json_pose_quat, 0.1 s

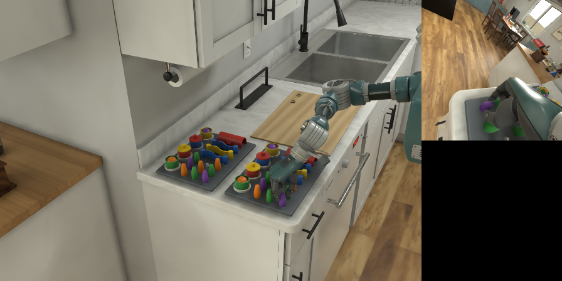R 414 281 53, 1 1 -100, 64 77 1, 10, tips 15 29 124, 16 63 126, 7 46 63, -10 43 56, -22 42 51. Base. Camera -31 1332 955, 48 -71 -52, -84 -53 -5
{"arm": {"position": [0.414, 0.281, 0.053], "rotation": [0.002, 0.342, 0.940, 0.003], "gripper": 0.010, "thumb": [0.015, 0.029, 0.124], "index": [0.016, 0.063, 0.126], "middle": [0.007, 0.046, 0.063], "ring": [-0.010, 0.043, 0.056], "little": [-0.022, 0.042, 0.051]}, "base": [0.000, 0.000, 0.000]}

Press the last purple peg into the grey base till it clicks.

{"arm": {"position": [0.415, 0.280, 0.074], "gripper": 0.013, "thumb": [0.015, 0.028, 0.124], "index": [0.016, 0.065, 0.126], "ring": [-0.011, 0.043, 0.056]}}
